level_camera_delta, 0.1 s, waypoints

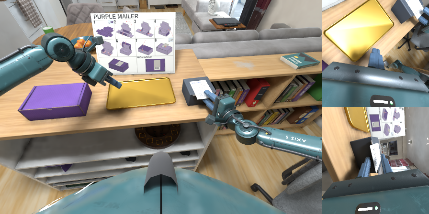R 188 428 433, -36 17 92, -6 -99 16, 30. L -159 354 421, 48 83 29, 67 -15 -72, 0. Base. Head 0 49. Camera 1366, 0 75 66, 100 0 0

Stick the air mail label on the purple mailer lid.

R501500499499500500470 L501500500500500500500 B500500500 E501500
